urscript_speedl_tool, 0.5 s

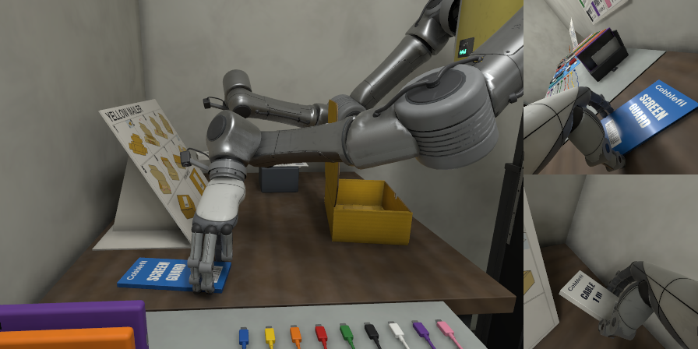R -118 218 1100, 0 100 1, -32 -1 95, 49, tips 13 16 134, 26 82 135, 7 81 135, -11 47 60. L -82 298 517, -1 100 -1, 10 1 100, 79, tips 11 -4 134, 26 -99 135, 7 -99 135, -11 -47 60. Base. Camera 315, 0 26 97, 100 -1 0

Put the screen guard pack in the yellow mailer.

speedl(in_tool([0.000, 0.000, 0.000, 0.00, 0.00, 0.00]), a=5) # right
rq_move(171) # right
set_thumb([0.000, 0.000, 0.000]) # right
set_index([0.000, 0.000, 0.000]) # right
set_middle([0.000, 0.000, 0.000]) # right
set_ring([0.000, 0.000, 0.000]) # right
speedl(in_tool([-0.005, 0.001, -0.003, 0.00, 0.00, 0.00]), a=5) # left
rq_move(55) # left
set_thumb([0.002, 0.020, -0.001]) # left
set_index([0.002, -0.008, 0.000]) # left
set_middle([-0.001, -0.011, 0.000]) # left
set_ring([0.000, 0.000, 0.000]) # left
set_base([0.000, 0.000, 0.000])
